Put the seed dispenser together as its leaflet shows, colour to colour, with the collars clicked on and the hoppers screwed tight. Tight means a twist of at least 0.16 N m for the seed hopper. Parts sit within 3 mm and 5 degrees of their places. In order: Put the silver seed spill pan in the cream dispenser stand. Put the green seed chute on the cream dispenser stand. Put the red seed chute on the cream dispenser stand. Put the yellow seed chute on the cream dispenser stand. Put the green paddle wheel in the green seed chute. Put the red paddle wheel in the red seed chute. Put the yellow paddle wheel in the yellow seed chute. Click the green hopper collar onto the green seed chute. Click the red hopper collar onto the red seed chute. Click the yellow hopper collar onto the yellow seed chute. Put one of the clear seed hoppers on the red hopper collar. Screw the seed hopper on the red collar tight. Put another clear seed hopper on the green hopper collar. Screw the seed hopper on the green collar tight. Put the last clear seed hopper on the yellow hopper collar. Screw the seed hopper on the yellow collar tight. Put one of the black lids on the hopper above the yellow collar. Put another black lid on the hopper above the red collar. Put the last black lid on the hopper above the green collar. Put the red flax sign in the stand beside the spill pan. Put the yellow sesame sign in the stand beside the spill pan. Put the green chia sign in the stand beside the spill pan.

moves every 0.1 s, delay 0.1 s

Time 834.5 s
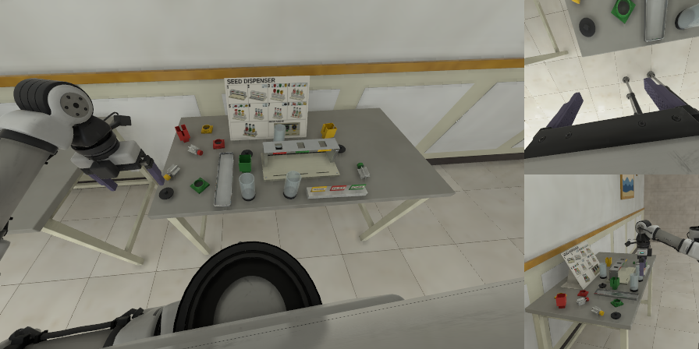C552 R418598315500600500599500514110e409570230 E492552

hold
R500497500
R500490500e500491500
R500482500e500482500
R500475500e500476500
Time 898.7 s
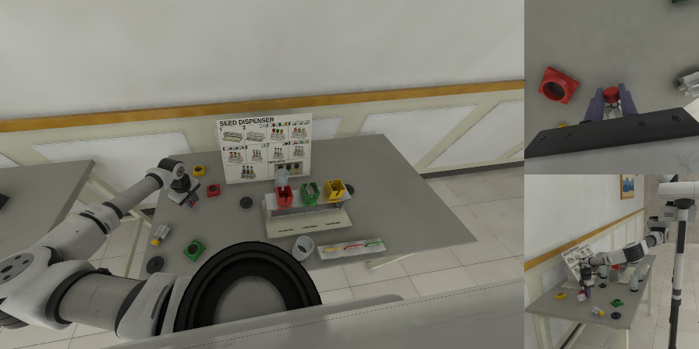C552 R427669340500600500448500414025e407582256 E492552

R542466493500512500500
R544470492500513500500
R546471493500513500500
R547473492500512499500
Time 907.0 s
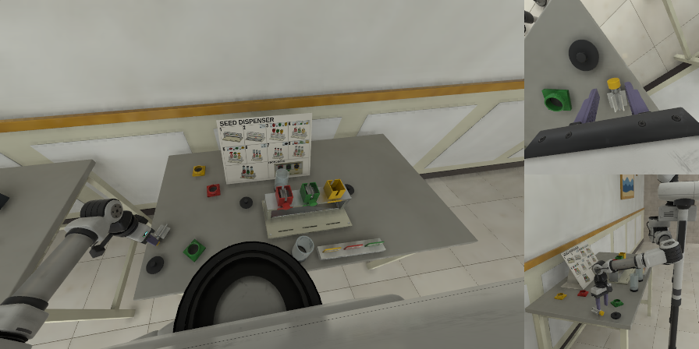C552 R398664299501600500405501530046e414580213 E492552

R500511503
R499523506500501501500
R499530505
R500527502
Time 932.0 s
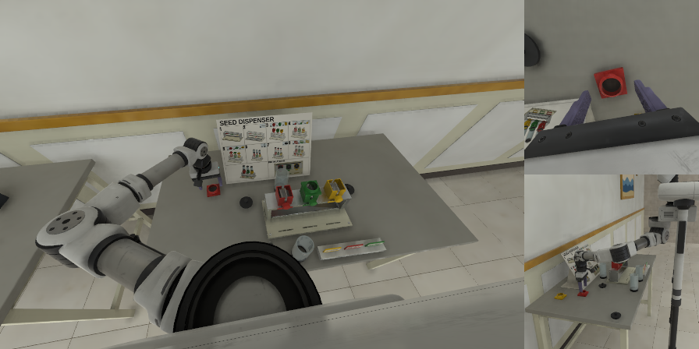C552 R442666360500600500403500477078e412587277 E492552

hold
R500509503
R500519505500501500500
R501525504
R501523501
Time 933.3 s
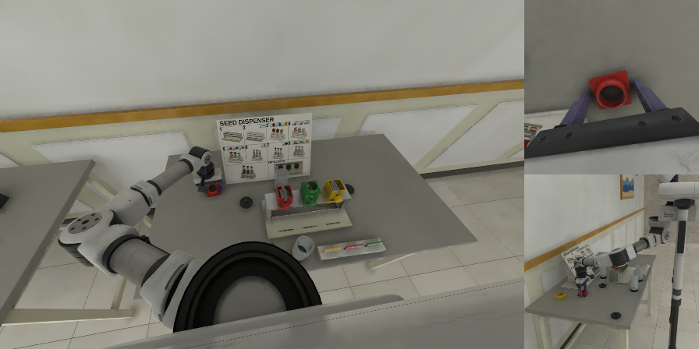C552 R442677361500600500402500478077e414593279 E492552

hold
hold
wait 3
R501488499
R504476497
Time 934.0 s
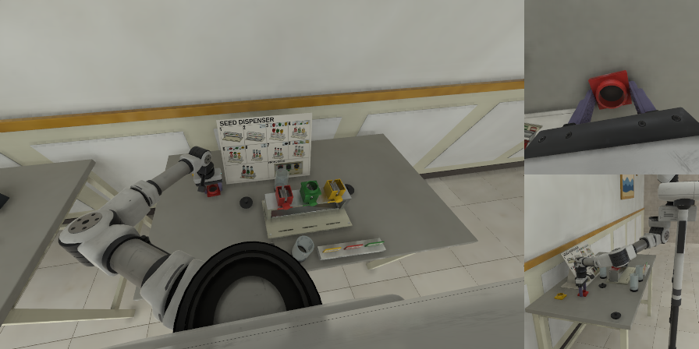C552 R442677361500600500402500478059e414593279 E492552

R514464491
R526460485500501499500
R535460481500502499500
R540463480
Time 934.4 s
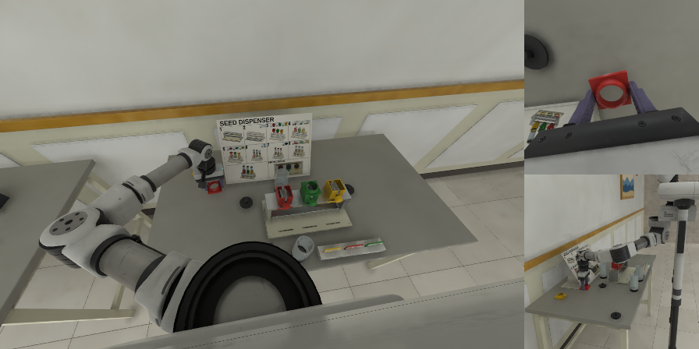C552 R448665358500600500402500479059e412587276 E492552

R543465482500501500500
R545466484500501500500
R546466485499502500500
R547467486
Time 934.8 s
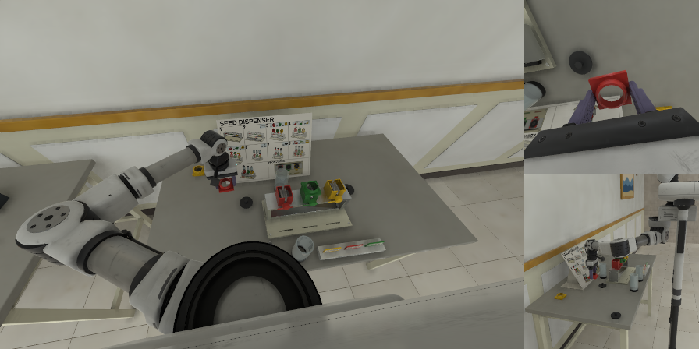C552 R465650350500600501402500480059e412579277 E492552

R548469487
R548471487500501499500e511489523
R549473487500502499500e513492526
R551475486500502500500
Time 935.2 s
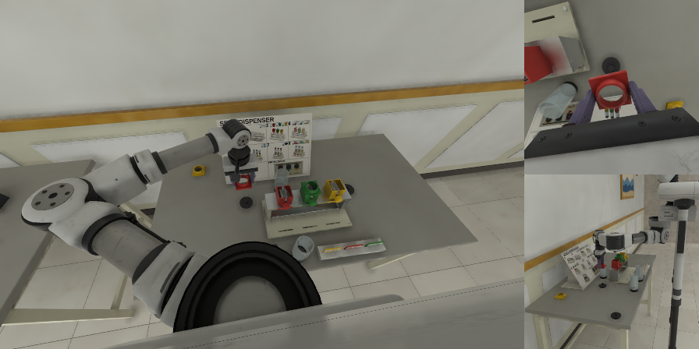C552 R484637345500600500402500482059e415572285 E492552

R553479486
R554484485500501500500
R553493485500502499500
R550503485
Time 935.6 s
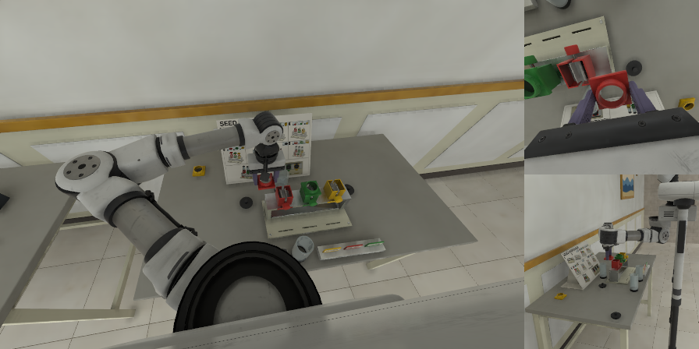C552 R506628339499600501401500484059e424568299 E492552

R534514489
R517519495
R505514498
R501506500
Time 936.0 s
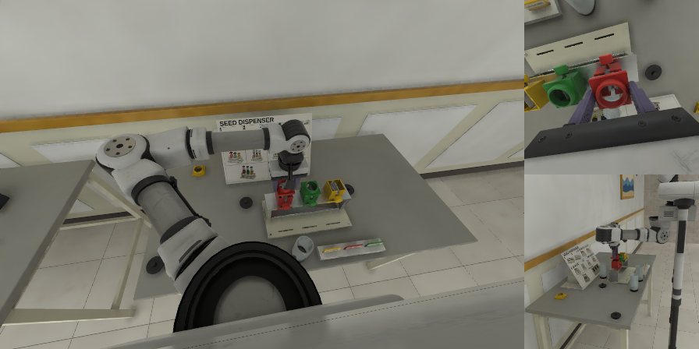C552 R520633334500600500401500486059e432569310 E492552

R499501500
hold
hold
hold
R500501500
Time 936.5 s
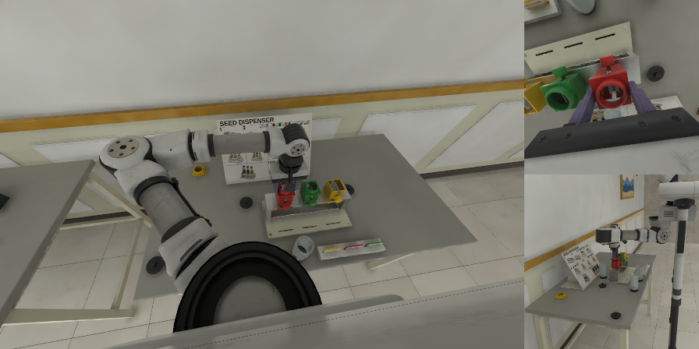C552 R520634334501600501401501486059e433570310 E492552

R500503500499500501500
R500505500
R500506500
R500506500
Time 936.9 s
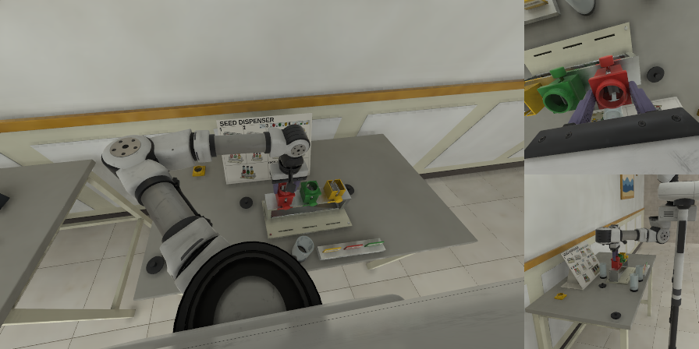C552 R520635334500600500401500485059e433570311 E492552

R500505500
R501505500
R501505500
R500505500
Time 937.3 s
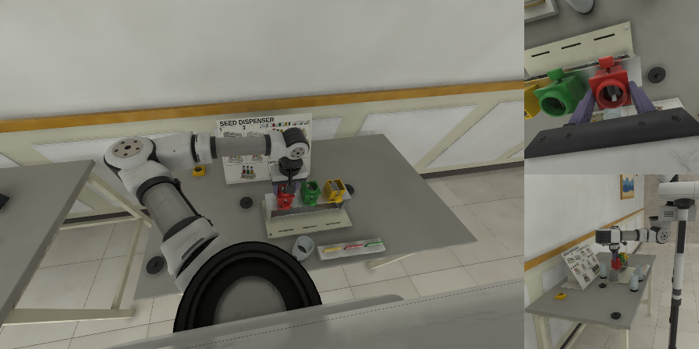C552 R521638334500600500401499486059e433571311 E492552

hold
R500500500
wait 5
R500503500
R500506500
R500508500
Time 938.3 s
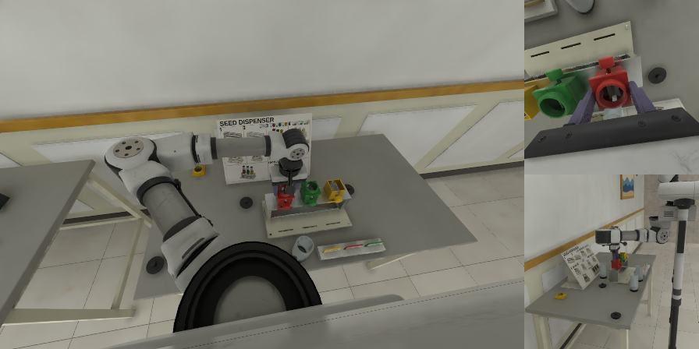C552 R521638334500600500401500486059e433572311 E492552

R500510500
R500512500
R500512500
hold
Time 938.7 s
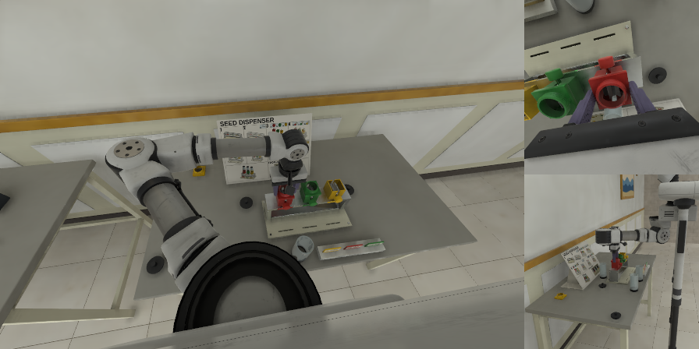C552 R521639334500600500401500486059e433572311 E492552

hold
R500505500
R500500500
R500498500
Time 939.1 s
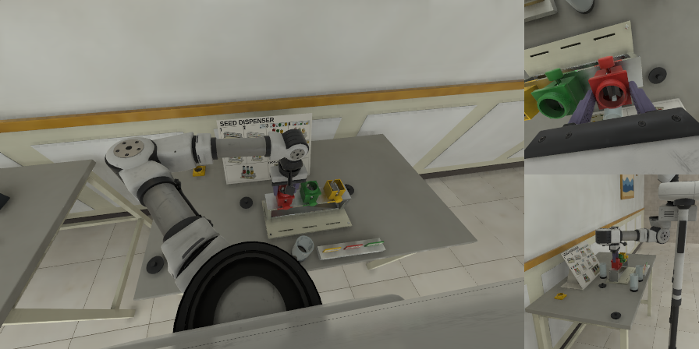C552 R520639334500600500401500486059e433572311 E492552

hold
hold
hold
R500501500
R500502500500500500513
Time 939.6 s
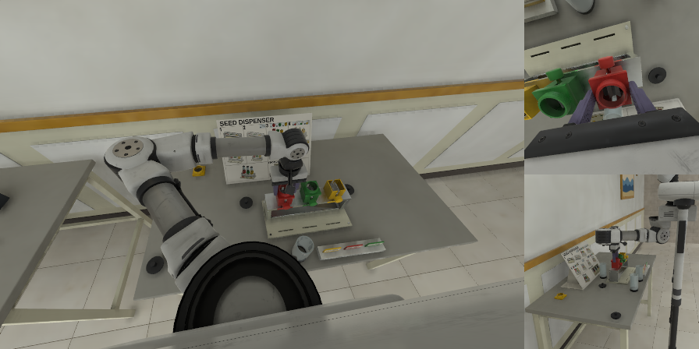C552 R520638334500600500401500486059e433571311 E492552

hold
hold
hold
hold
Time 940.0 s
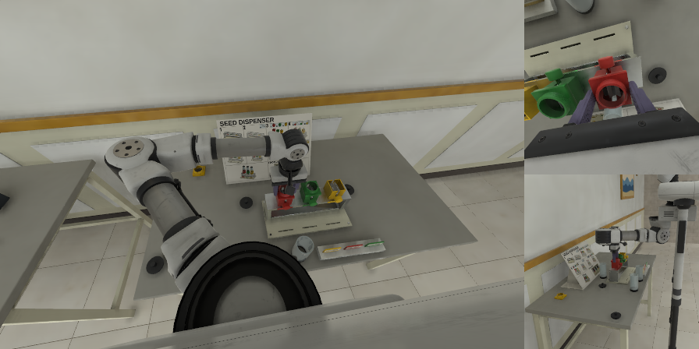C552 R520639334500600500401500486063e433572311 E492552

hold
R500499500
R500491500
R500481500
R499467501
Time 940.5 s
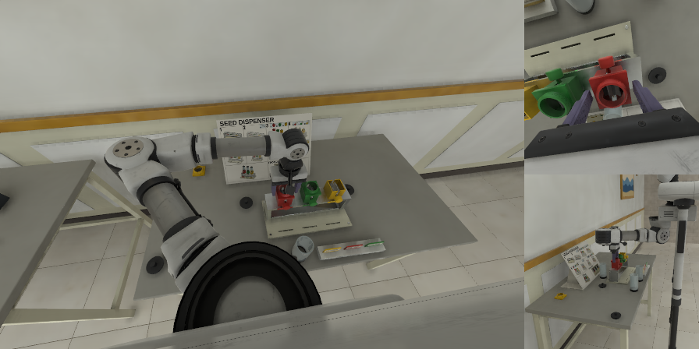C552 R520637334500600500401500486072e433571311 E492552

R494458503500500500506
R480465511
R465480520
R456496525499501500500e478506475
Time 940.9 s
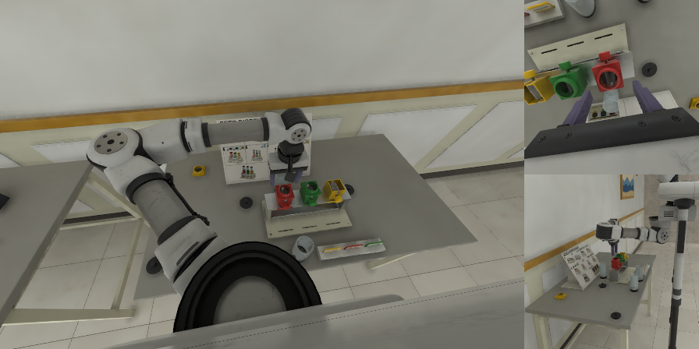C552 R517623336500600500401500486072e431564308 E492552

R453506525e479510475
R452514524e481513476
R453516523e483511477
R453518521e486511479
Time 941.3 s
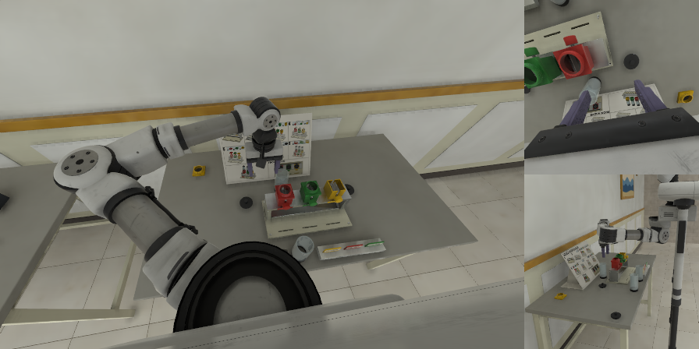C552 R499624346500600499401500487078e422567297 E492552

R454519521501501500500e488512481
R454520521e489513482
R454520521e492511486
R454521521500501501500e493512488
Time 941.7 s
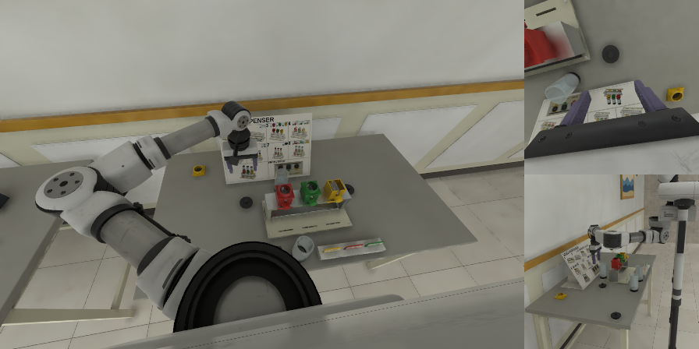C552 R480631355500600500401500488078e417572289 E492552

R454520521
R454521521
R455521522
R455520523501501500500
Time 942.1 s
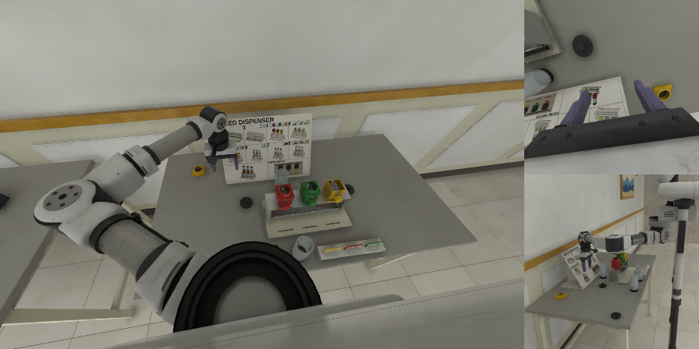C552 R461640364500600499401500488078e415577286 E492552

R455520523
R455520523
R457519525
R458520526500501500500
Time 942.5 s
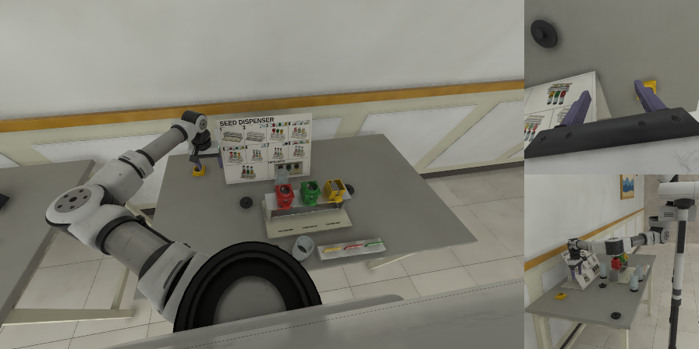C552 R442648373500600500401500489078e416581287 E492552

R458522527
R461526527
R467528526
R478527519
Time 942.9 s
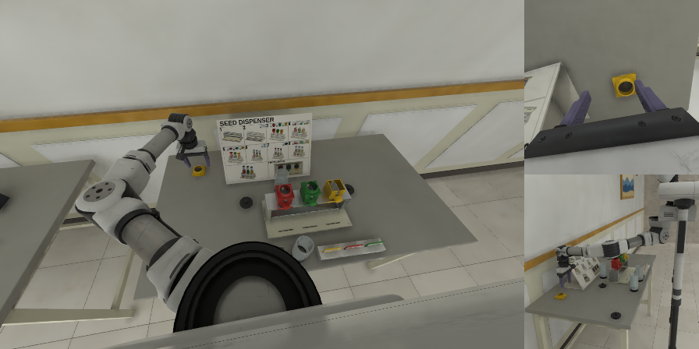C552 R425657384501600499400501490078e421586294 E492552

R489523511
R496514504
hold
hold
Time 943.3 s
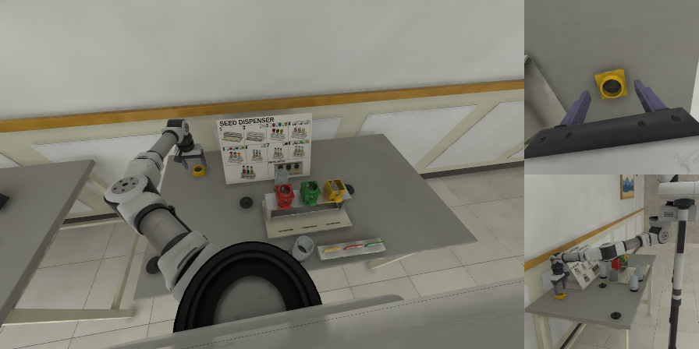C552 R419667389501600499400501490078e425591300 E492552

hold
hold
R501509504
R501519507500501501500
R501524506
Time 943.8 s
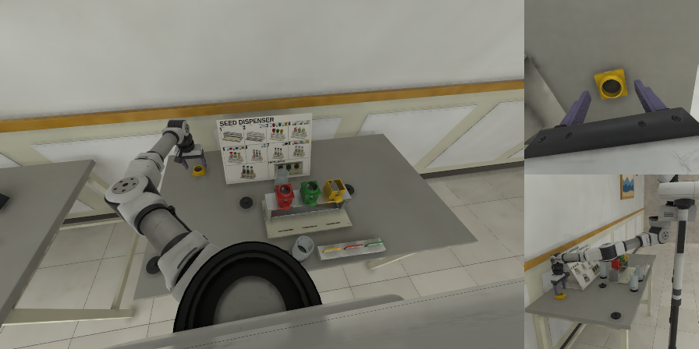C552 R418668390500600500400500490078e426591301 E492552

R501522503
R500515501
R500509500
R500504500
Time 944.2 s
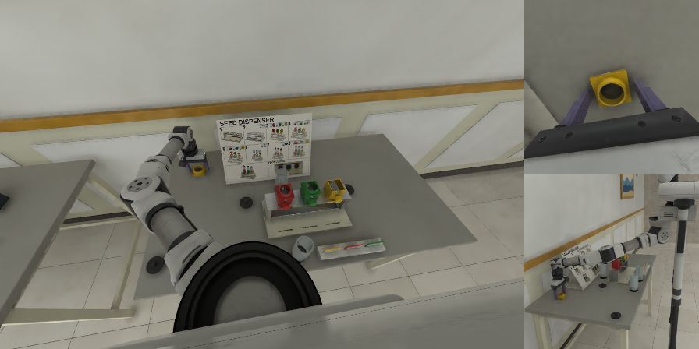C552 R419676391500600500400500491078e429596304 E492552

hold
R500500500
R500500500500500500472
hold
R500500500
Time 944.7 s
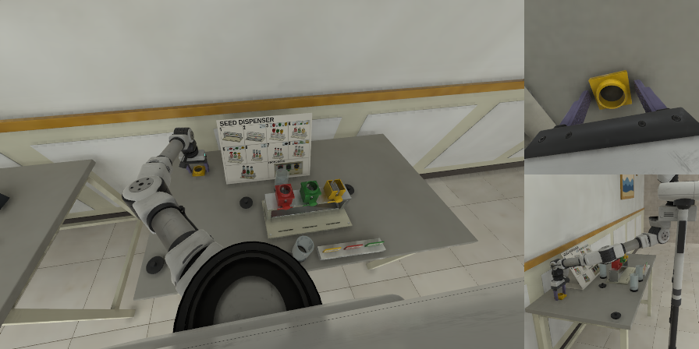C552 R419677391499600500400499491078e429596304 E492552

hold
hold
hold
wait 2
R502488498
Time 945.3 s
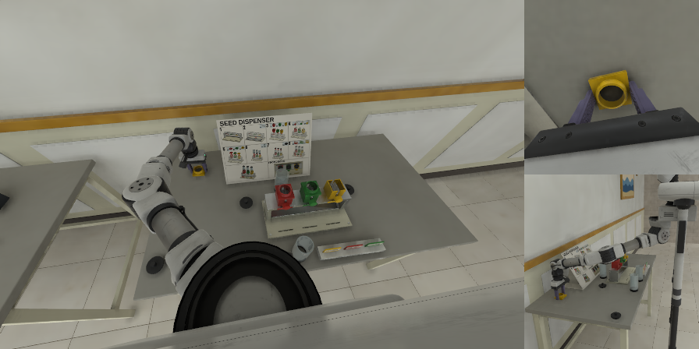C552 R419677391499600500400499491059e429596304 E492552

R505476495
R513464487
R522460479
R530461474
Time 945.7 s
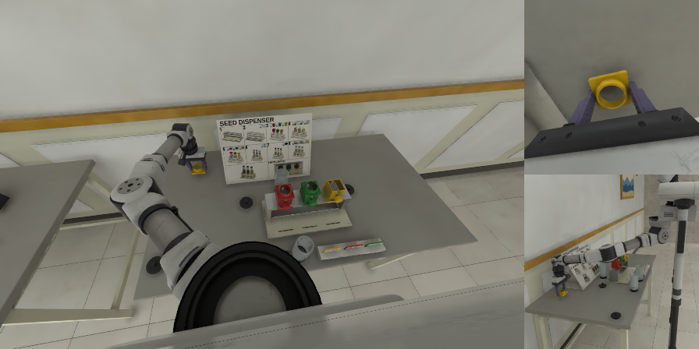C552 R421669389499600500400499491059e425592300 E492552

R535465472e482484473
R539469471500499499500
R540471471
R542473472
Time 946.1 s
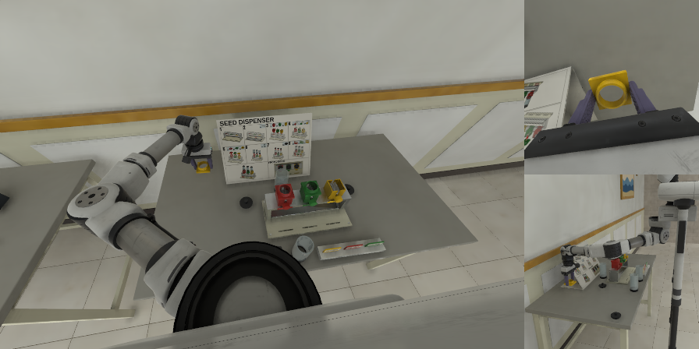C552 R435654378499600501400499491059e417584289 E492552

R544475474
R546477475
R547477476499499499500
R549478478
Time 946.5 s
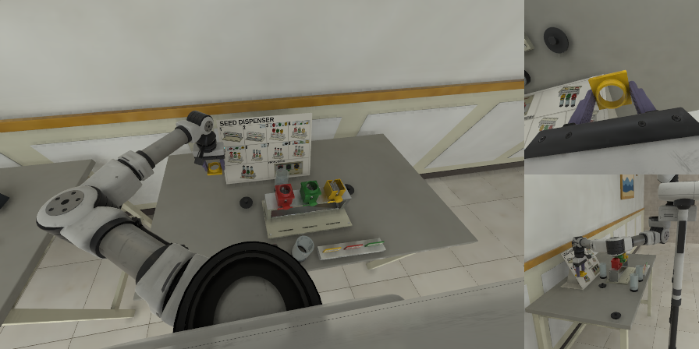C552 R452644366499600501400499490059e414578284 E492552

R550479479
R551480481
R552482482500499500500e508493516
R552483484
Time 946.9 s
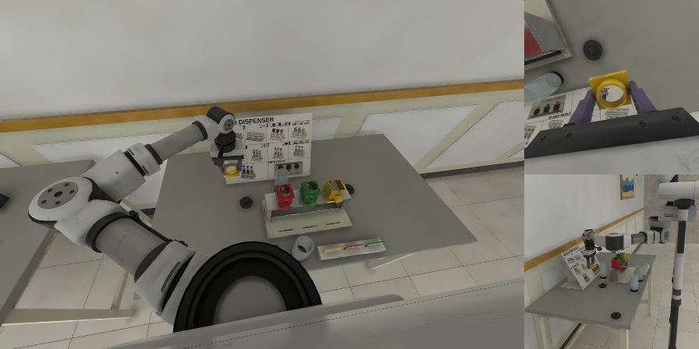C552 R472635358500600500401500489059e416573287 E492552

R552484486
R553484487
R554486488499499499500
R555487489
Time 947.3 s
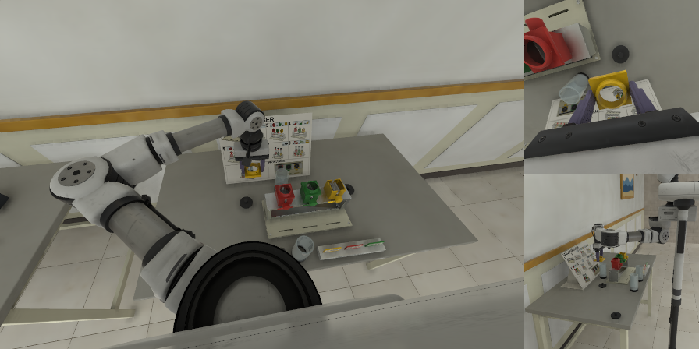C552 R494628351499600500401499489059e422570296 E492552

R555488491
R555489491500500500500e533493535
R556491492e536496535
R556493493500499500500
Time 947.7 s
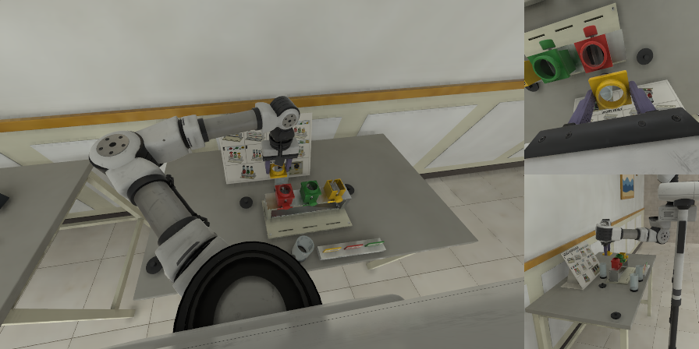C552 R516623347500600500401499488059e434566310 E492552

R556494494
R557496494
R557499494
R556503494
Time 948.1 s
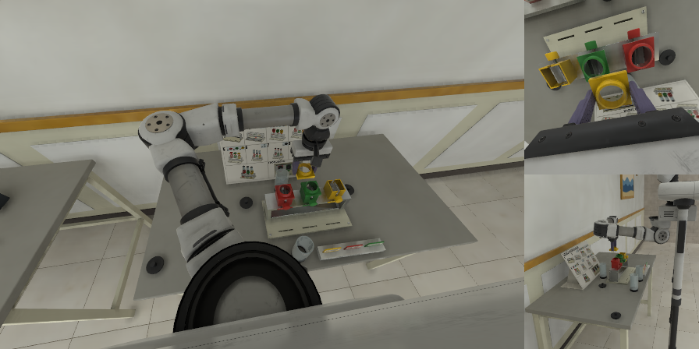C552 R540621344499600500401499487059e452564324 E492552

R555507494500499499500
R552516494
R546525495
R529528497e529517509
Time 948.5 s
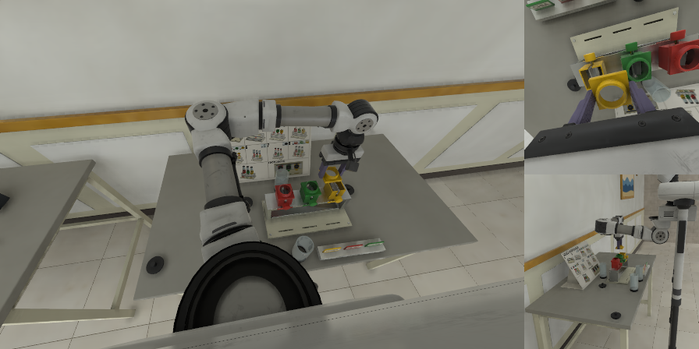C552 R562624342499600499401499486059e472564333 E492552

R513525499
R502515500
hold
hold
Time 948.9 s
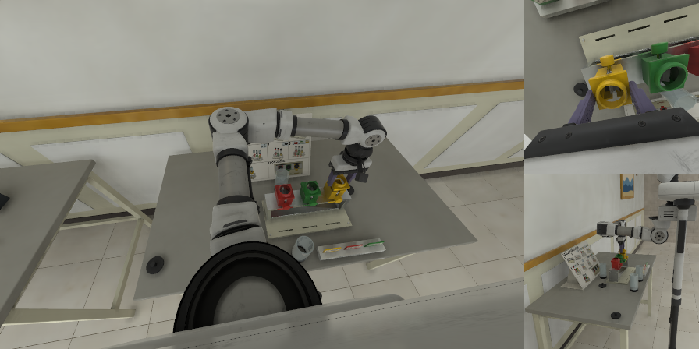C552 R570634341500600500401500486059e480570335 E492552

R500500500
hold
R500502501
R499504501
R499506501
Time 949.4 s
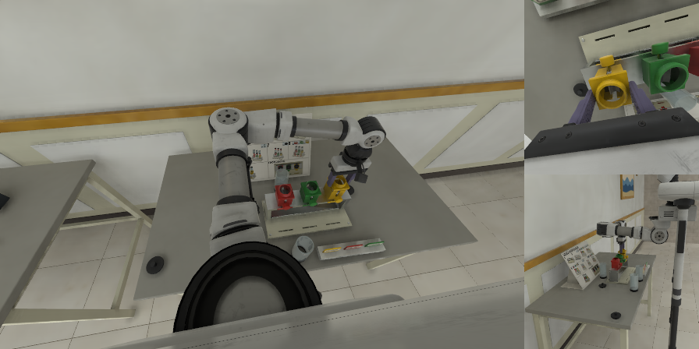C552 R570634341500600500401500486059e480570336 E492552

R500506500
R500505500
R500505500
R500505500
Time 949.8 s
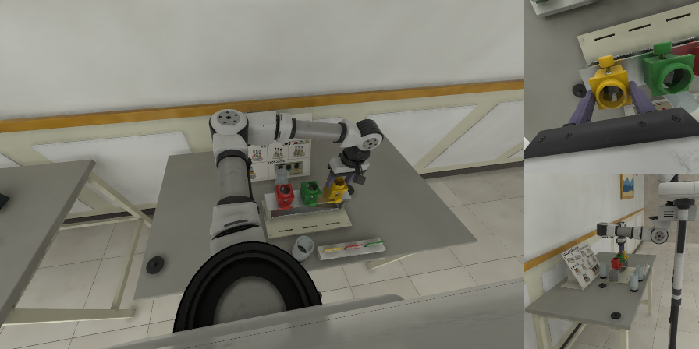C552 R570637341500600500401500486059e479571336 E492552

R500505500
R500504500
hold
R500500500
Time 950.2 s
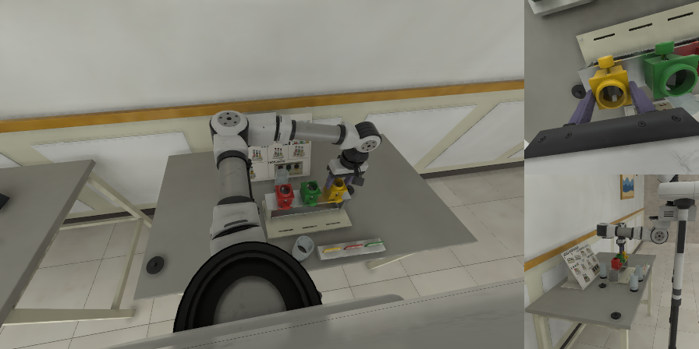C552 R570638342500600500401500486059e480572336 E492552

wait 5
R500503500
R500506500
R500508500
R500510500
R500512500
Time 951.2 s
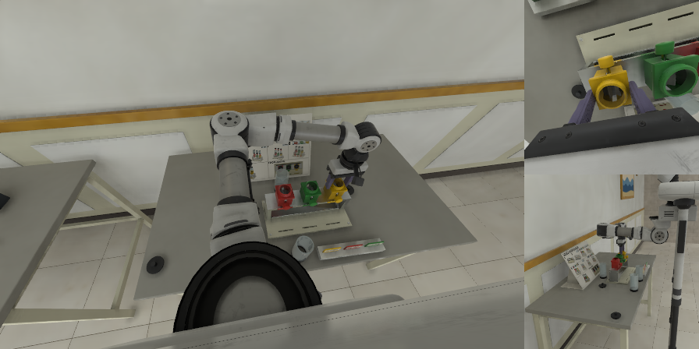C552 R570639342500600500401500486059e480572336 E492552

R500513500
hold
hold
R500505500
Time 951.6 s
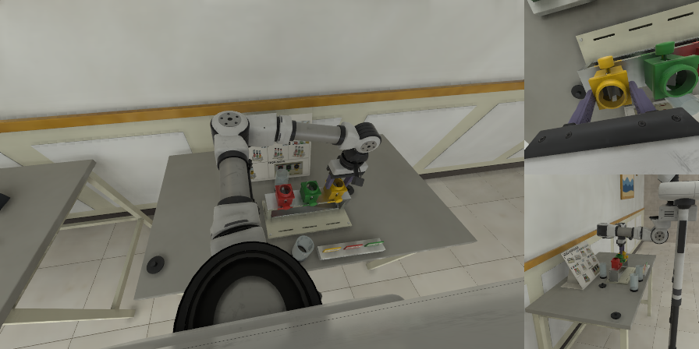C552 R570639342500600500401500486059e480572336 E492552

R500500500
R500498500
hold
hold
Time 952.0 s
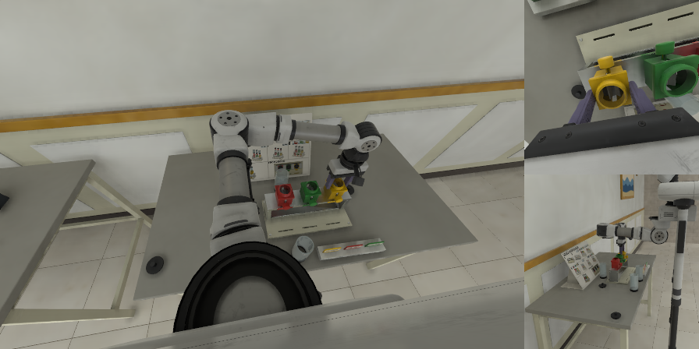C552 R570638341500600500401500486059e479571336 E492552

hold
R500501501
R500502500500500500513
hold
hold
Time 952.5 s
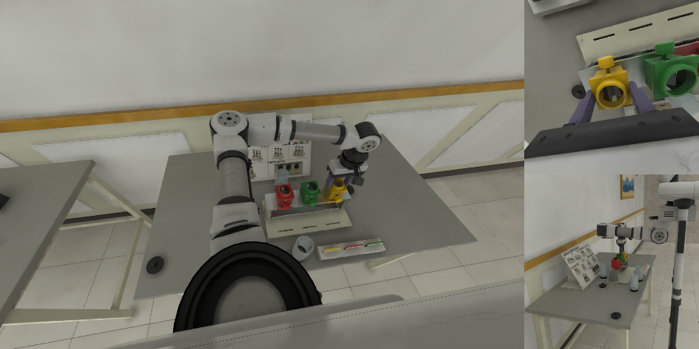C552 R570639341500600499401500486059e479572336 E492552

hold
hold
hold
R500499500
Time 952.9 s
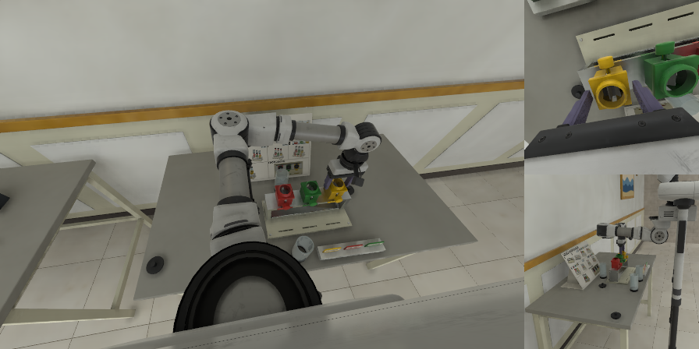C552 R570639341500600500401500486072e480572336 E492552

R500491500
R500481501
R500465501500498500500
R497456502500495500506
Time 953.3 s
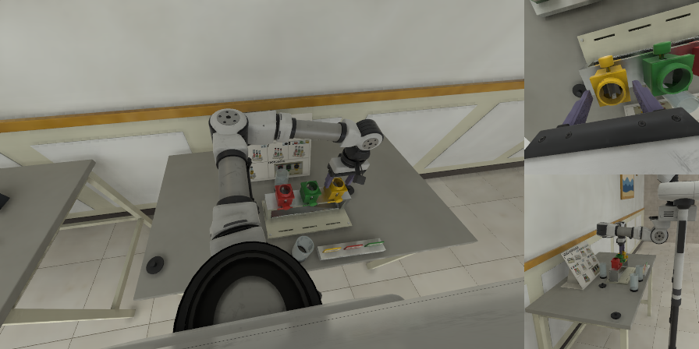C552 R570635341500600500401500486072e479570335 E492552

R482462508500487501500
R465478516500479501500
R454495522500475500500
R451507523500474500500
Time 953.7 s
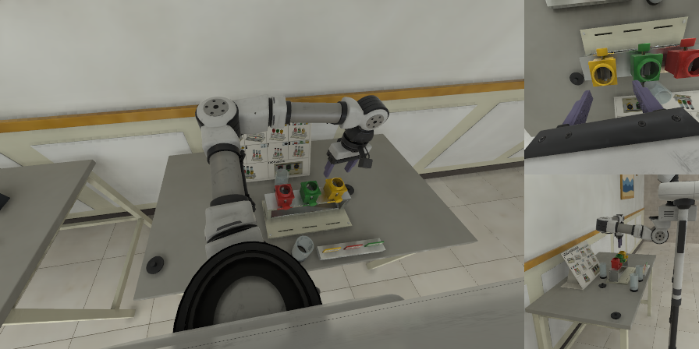C552 R563621345499600500405499469073e473562333 E492552

R451515523500474500500e459508485
R452518523500474500500
R453521523500474500500
R454524522500473500500
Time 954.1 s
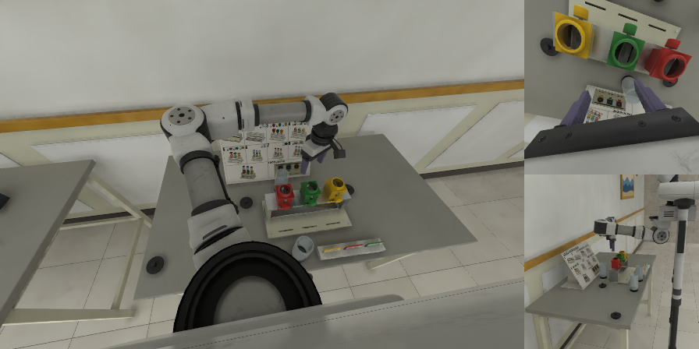C552 R543625354500600500423500437078e456564327 E492552

R457529520500473500500
R461532518500475500500
R473530513500480501500
R486524507500486501500
